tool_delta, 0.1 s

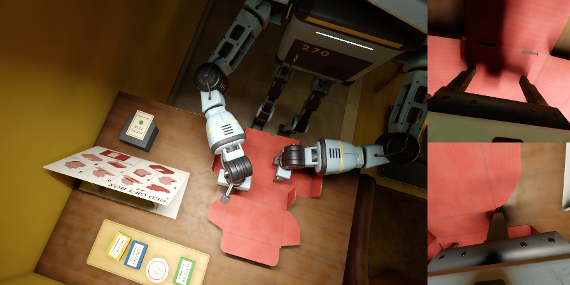R 69 996 114, -5 98 -19, -98 -1 22, 0. L 275 1059 205, -1 100 0, -30 0 -95, 96. Base. Camera 1074, 0 96 29, 100 0 0

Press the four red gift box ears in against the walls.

R477500488500503500500 L502500514499500498501 B500500500
